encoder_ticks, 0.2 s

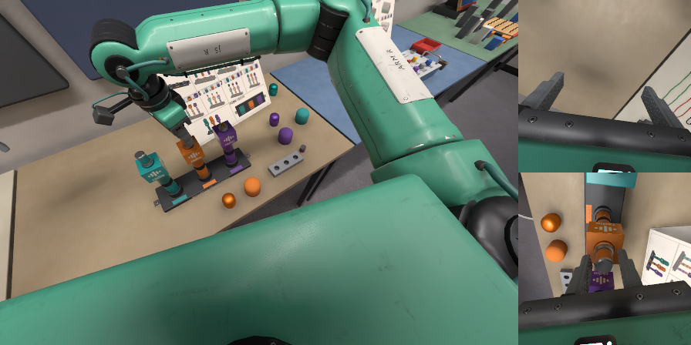R joints 101 6 -90 100 -82 95 -27, 472 77 222, 6 -10 -99, 86 52 0, 36. L joints 98 80 -75 114 -79 111 -107, 448 460 297, -1 0 -100, -60 80 1, 110. Torso joints 594. Base. Camera 119 -17 569, 48 -15 -86, -30 -95 0
3198,2122,1025,3191,1115,3129,1737,36,3167,2962,1199,3341,1153,3316,828,110,594,0,0,2048

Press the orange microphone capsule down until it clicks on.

3198,2136,1047,3191,1132,3124,1727,36,3167,2962,1199,3341,1153,3316,828,110,594,0,0,2048
